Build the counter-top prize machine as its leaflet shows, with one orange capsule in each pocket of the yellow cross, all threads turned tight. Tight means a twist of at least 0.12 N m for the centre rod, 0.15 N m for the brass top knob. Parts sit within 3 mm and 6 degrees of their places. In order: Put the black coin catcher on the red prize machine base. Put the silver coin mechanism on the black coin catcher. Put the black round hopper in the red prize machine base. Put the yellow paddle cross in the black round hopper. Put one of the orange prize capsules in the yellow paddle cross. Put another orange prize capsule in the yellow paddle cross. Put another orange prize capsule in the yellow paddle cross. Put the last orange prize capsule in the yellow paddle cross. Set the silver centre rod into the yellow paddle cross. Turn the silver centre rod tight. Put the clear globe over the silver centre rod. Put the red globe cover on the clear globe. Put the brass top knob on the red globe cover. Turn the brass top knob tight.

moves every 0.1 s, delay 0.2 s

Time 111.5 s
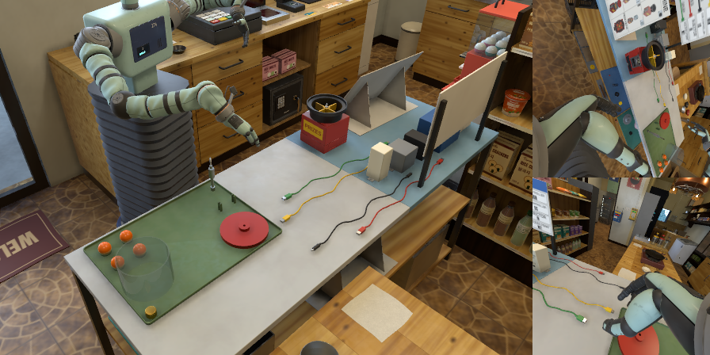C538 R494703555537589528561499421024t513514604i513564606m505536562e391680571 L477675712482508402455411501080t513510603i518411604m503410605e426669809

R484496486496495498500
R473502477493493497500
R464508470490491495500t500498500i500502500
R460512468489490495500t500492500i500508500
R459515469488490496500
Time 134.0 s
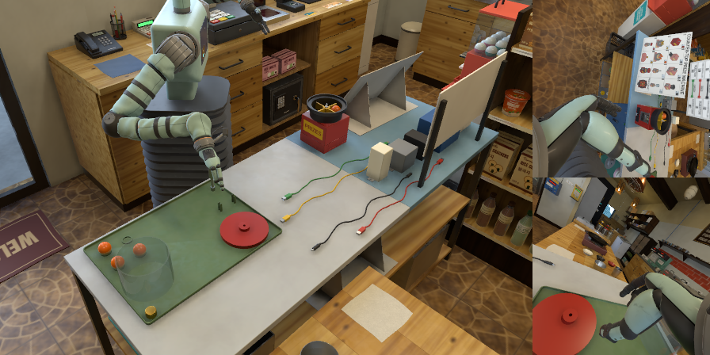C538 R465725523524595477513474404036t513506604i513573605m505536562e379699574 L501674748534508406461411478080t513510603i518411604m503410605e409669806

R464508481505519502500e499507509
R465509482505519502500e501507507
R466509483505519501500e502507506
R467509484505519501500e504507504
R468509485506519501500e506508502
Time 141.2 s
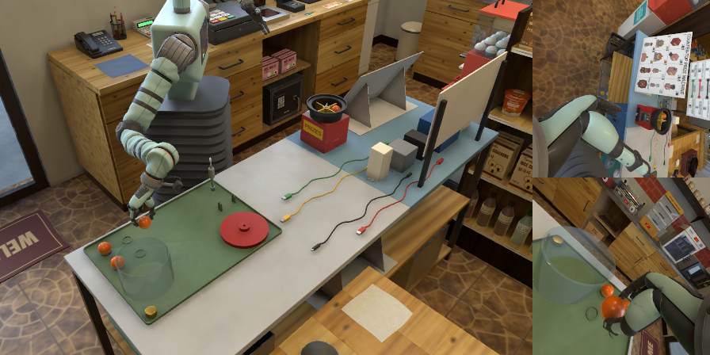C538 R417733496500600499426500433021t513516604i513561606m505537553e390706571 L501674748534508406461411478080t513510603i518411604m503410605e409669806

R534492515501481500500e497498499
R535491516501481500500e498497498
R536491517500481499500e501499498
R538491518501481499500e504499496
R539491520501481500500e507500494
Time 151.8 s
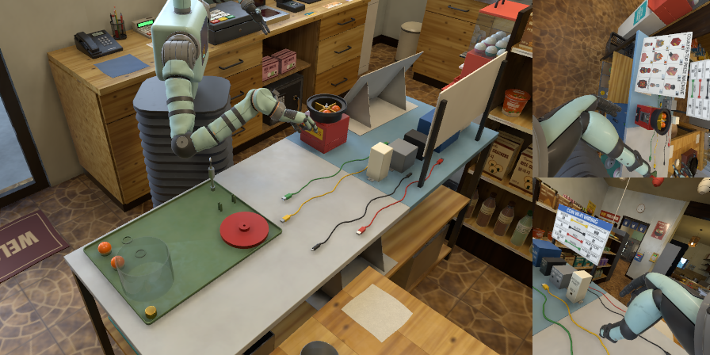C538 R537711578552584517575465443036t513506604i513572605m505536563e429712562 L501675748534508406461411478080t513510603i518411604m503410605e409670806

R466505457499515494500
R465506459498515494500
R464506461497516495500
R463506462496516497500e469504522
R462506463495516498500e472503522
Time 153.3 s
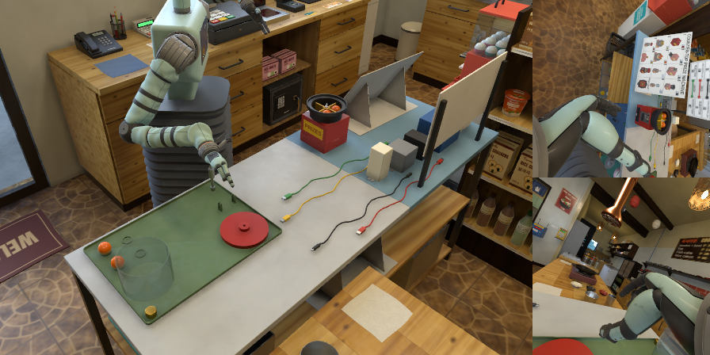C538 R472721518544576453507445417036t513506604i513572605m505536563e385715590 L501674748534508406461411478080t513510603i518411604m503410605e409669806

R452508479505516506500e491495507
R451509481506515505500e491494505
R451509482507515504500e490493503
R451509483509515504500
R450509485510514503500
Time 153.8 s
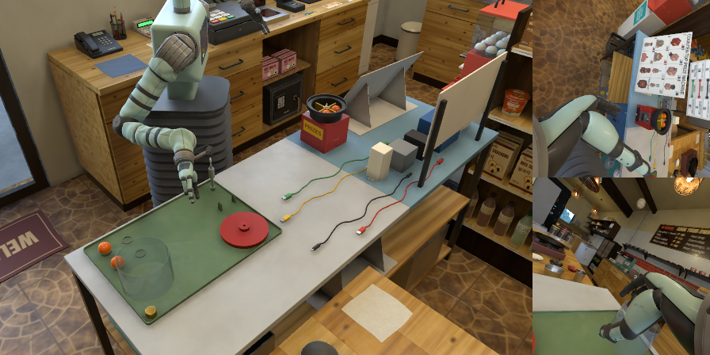C538 R445726506523584450487452413036t513506604i513572605m505536563e379711593 L501675748534508406461411478080t513510603i518411604m503410605e409669806

R450510487511514502500e490490500
R450510488511514502500e489488497
R449509488512513502500
R450510490513513501500
R450511491513513501500
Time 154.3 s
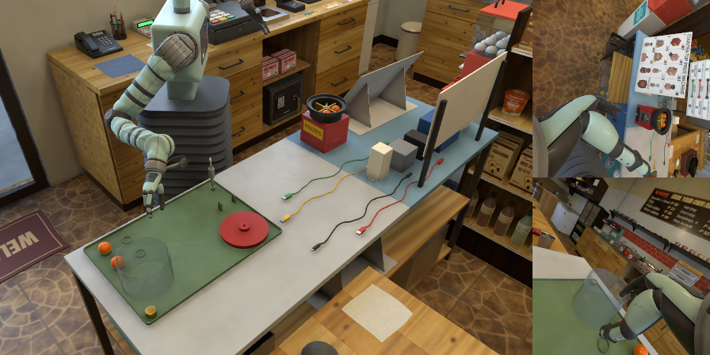C538 R417731499508593464466469411036t513506604i513572605m505536563e373705592 L501674748534508406461411478080t513510603i518411604m503410605e409669806

R450512492513513501500
R451513494514513500500e494486489
R453516495514512500500e495487488
R458517496512511501500e499491487
R471516497508508501500
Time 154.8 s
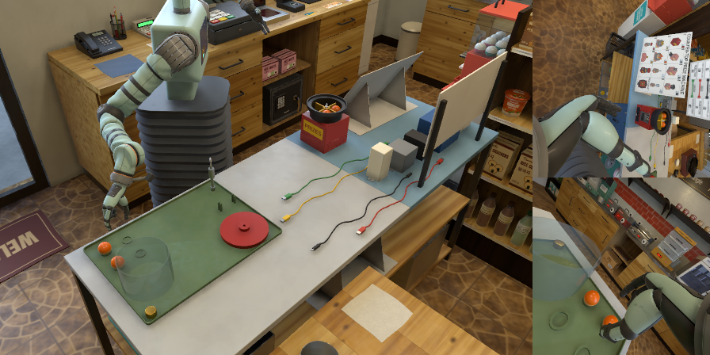C538 R388739495502599488445491417036t513506604i513572605m505536563e370698588 L501674748534508406461411478080t513510603i518411604m503410605e409669806

R485514499505504501500
R495508500
hold
hold
hold
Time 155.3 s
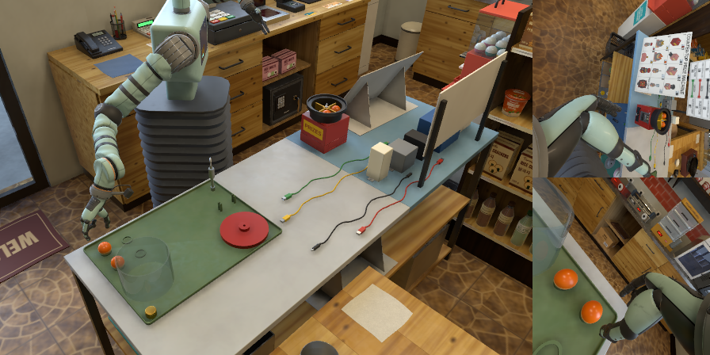C538 R377747495501600500437500422036t513506604i513572605m505536563e371698585 L501674748534508406461411478080t513510603i518411604m503410605e409669806

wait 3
R502499500
hold
R502499500
hold
hold
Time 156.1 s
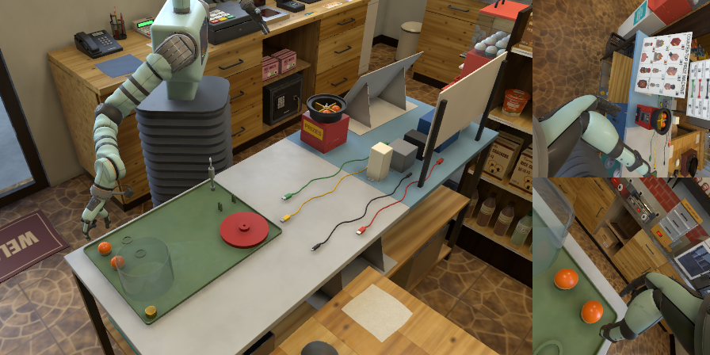C538 R377747495500600500437500422036t513506604i513572605m505536563e371698585 L501674748534508406461411478080t513510603i518411604m503410605e409669806

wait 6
R503504498
R506509496
R507516494501501500500
R508522493
R506521495
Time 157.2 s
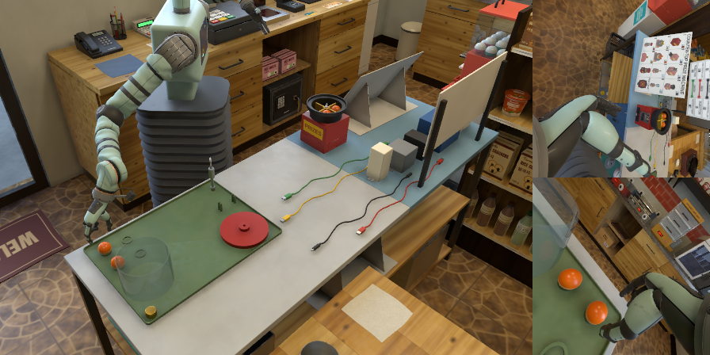C538 R379751493500600500437500422036t513506604i513572605m505536563e373700583 L501674748534508406461411478080t513510603i518411604m503410605e409669806

R502516498
R501511501
R501507501
hold
hold
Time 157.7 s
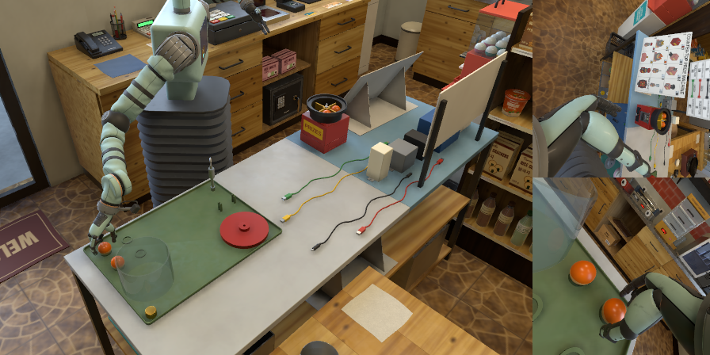C538 R380760492501600500437501423036t513506604i513572605m505536563e377703581 L501674748534508406461411478080t513510603i518411604m503410605e409669806

hold
Rt500506500i500494500
hold
Rt500506500i500494500
Rt500504500i500495500
Rt500504500i500496500
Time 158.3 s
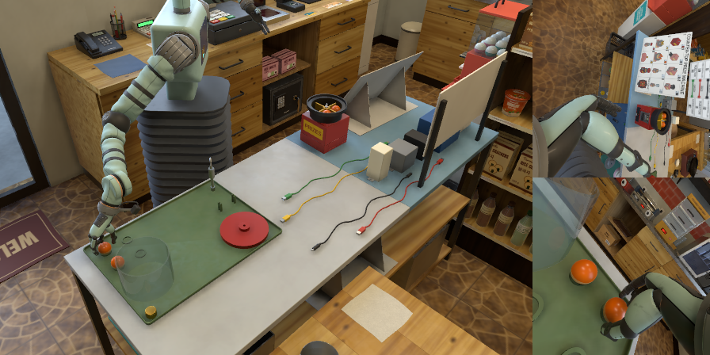C538 R380760492500600500437501423029t513510604i513567605m505536563e377703581 L501674748534508406461411478080t513510603i518411604m503410605e409669806

Rt500504500i500496500
Rt500504500i500496500
Rt500499500i500501500
Rt500503500i500497500m500500499
Rt500508499i500493499m500500497
hold
Rt501509499i501492499m500500497
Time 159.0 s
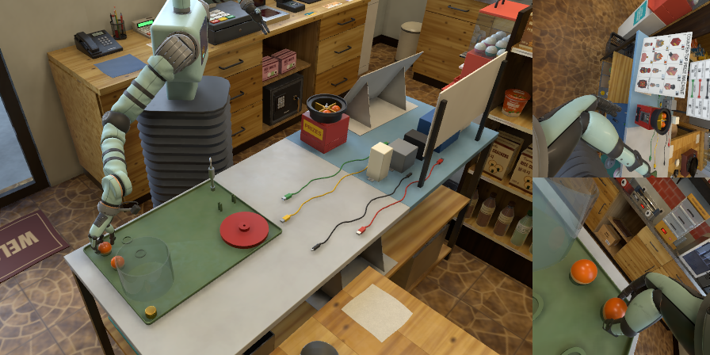C538 R380760492500600500437501423022t513515604i513562605m505536562e377703581 L501674748534508406461411478080t513510603i518411604m503410605e409669806

Rm500500497
Ri501492499
Rt500508499m500500497
R501498500
R501495500
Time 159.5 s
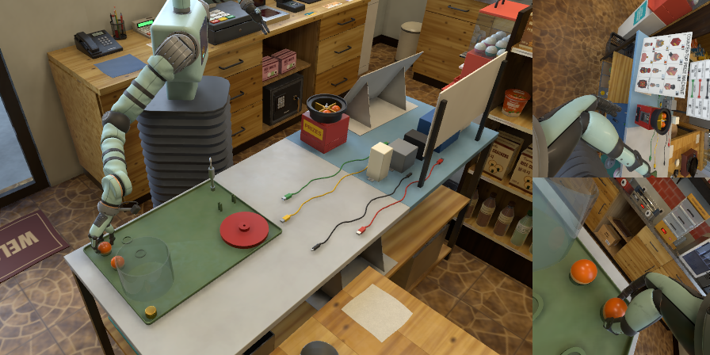C538 R380760492500600500437500423020t513516605i513562605m505536557e377703581 L501674748534508406461411478080t513510603i518411604m503410605e409669806

R502485500m500500498
R504472500
R513465502500497500500
R529464505500492500500m500501498
R540467507500489500500
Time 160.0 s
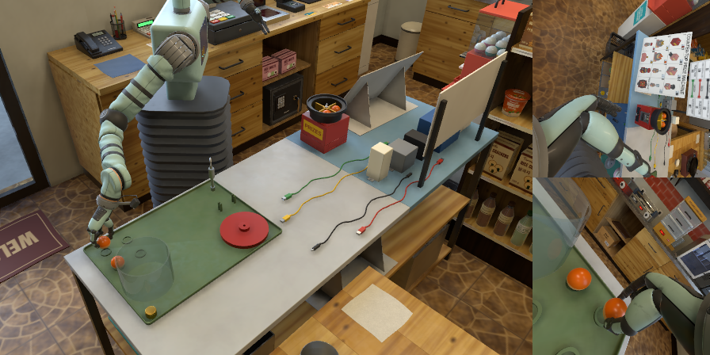C538 R382750492500600500438500421020t513516605i513562605m505536554e375700582 L501674748534508406461411478080t513510603i518411604m503410605e409669806

R547472509501487500500e498495496
R550476510501487500500
R550479511501486500500
R551481512501486499500
R552483513501486499500
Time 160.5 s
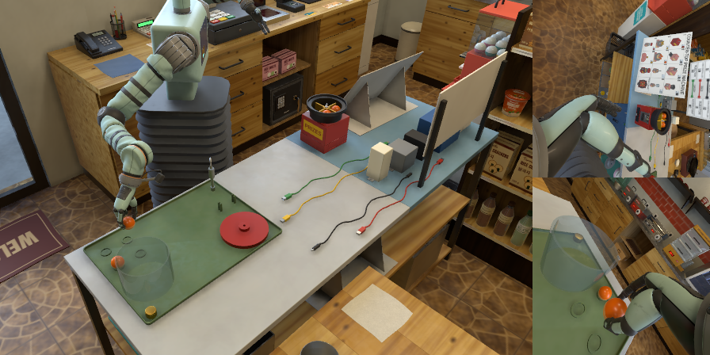C538 R407735498500600500458500409021t513516605i513562605m505537553e374699580 L501674748534508406461411478080t513510603i518411604m503410605e409669806

R551484515501486500500
R551484516501486500500
R551485517501486499500
R551485518501486499500
R551486519500486500500
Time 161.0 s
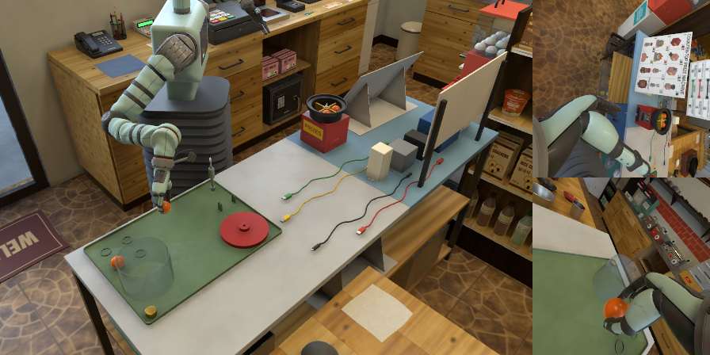C538 R434727506500600501483501401021t513516605i513562605m505537553e380700573 L501674748534508406461411478080t513510603i518411604m503410605e409669806

R551487521500485500500e518497481
R550487522501485499500
R548487523501486499500
R548488525501486500500
R547488527501486500500
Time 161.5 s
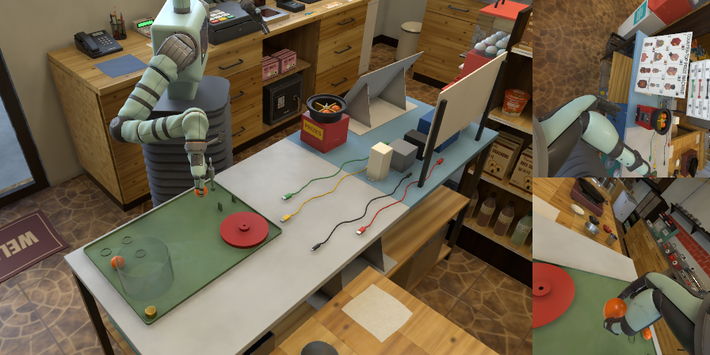C538 R461720518500600500510500401021t512516605i513562605m505537553e391699563 L501674748534508406461411478080t513510603i518411604m503410605e409669806

R546488528500486499500
R546489529500486499500
R545489530501486500500
R544489531501487500500
R543490533501487499500
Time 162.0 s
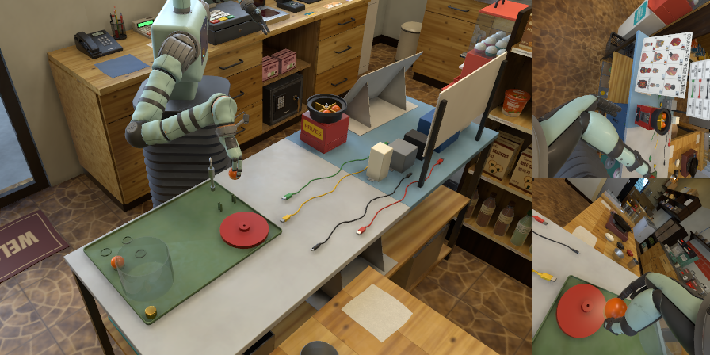C538 R486714534499600500536500407021t512516605i513562605m505537553e408696553 L501674748534508406461411478080t513510603i518411604m503410605e409669806

R542490534501487499500e539495489
R540490535501487499500
R540491537501487499500
R539491538501487500500
R537491539501487500500e545498502
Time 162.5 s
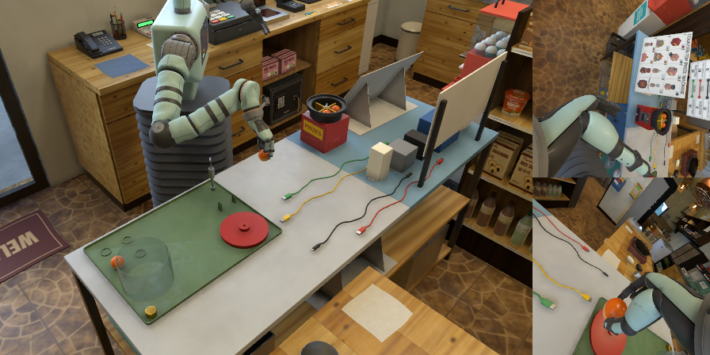C538 R508710553499600500557500418021t512516605i513562605m505537553e430691546 L501674748534508406461411478080t513510603i518411604m503410605e409669806

R536492541501488499500e545503507
R535493542501488499500e545503511
R534493543501488499500e544503514
R532493544501488499500e543504518
R530494545501489499500e542505522
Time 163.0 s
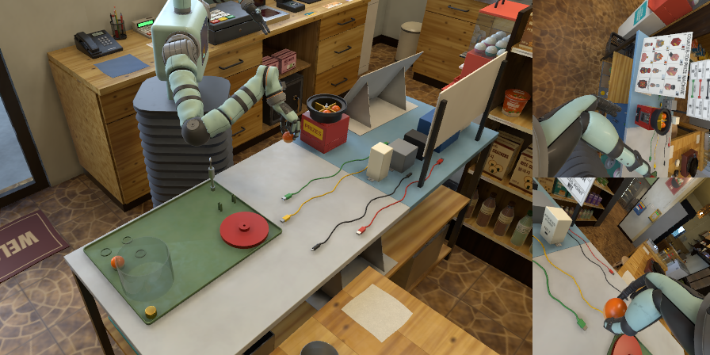C538 R528706576499600499575501433021t512516605i513562605m505537553e455691551 L501674748534508406461411478080t513510603i518411604m503410605e409669806

R529494546501489499500e541505525
R528494547501489499500e539505528
R527495548501490499500e536504531
R525496549501490499500e534503533
R523497549501490499500e531502534
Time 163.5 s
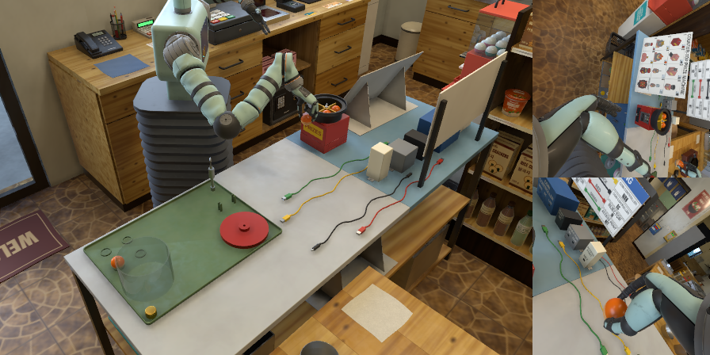C538 R544704601499600499586501449021t512516605i513562605m505537553e477693565 L502675748534508406461411478080t513510603i518411604m503410605e409669806

R522498549501490499500e529501535
R521497550501491499500e526499536
R520499550501491499500
R519500551501491499500
R518502551501492499500t502508499
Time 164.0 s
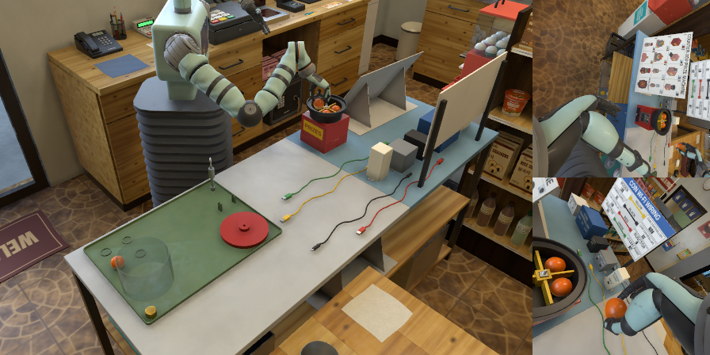C538 R556704628499600499594501466021t512516605i513562605m505537553e492692584 L502675748534508406461411478080t513510603i518411604m503410605e409669806

R516503551501492499500
R515506550501492499500
R513510548501492499500
R510513539501494498500
R505514523501496498500
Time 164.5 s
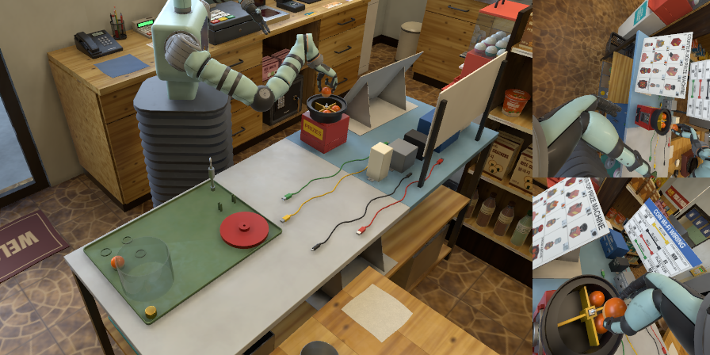C538 R565707656499600499598501480021t514516605i513562605m505537553e501688604 L502675748534508406461411478080t513510603i518411604m503410605e409669806

R502510510
R500504503
hold
Rt499508499
hold
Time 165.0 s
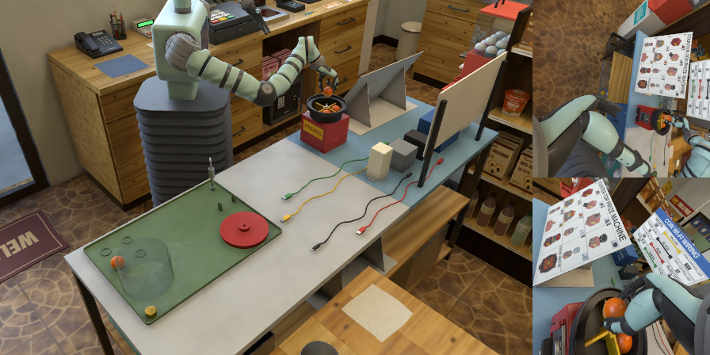C538 R567712663500600500599500483021t514516605i513562605m505537553e501689608 L502675748534508406461411478080t513510603i518411604m503410605e409669806

hold
hold
R497498499
hold
R498499498
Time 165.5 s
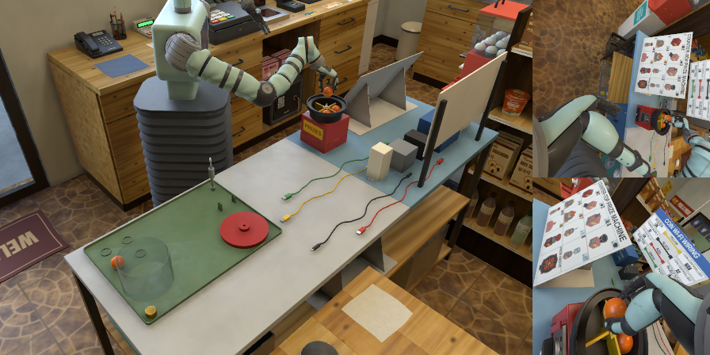C538 R567712663501600500599499483021t512516605i513562605m505537553e501689608 L502675748534508406461411478080t513510603i518411604m503410605e409669806

hold
hold
hold
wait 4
R499502499
R499507499500500501500
